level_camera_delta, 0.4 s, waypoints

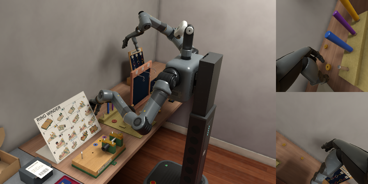R -30 637 1883, 0 100 0, -85 0 52, 96, tips 17 -13 122, 29 106 123, 6 107 125, -18 107 121. L -272 1007 1581, -32 94 -10, 44 6 -89, 26, tips 17 -17 123, 26 -76 125, 6 -44 75, -13 -40 67. Base. Camera 1069, 2 47 88, 100 -4 0

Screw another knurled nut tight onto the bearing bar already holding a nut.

R500500500t500500500 L478522515500492504501t500499500i500501500m500500500r500500500 B500500500
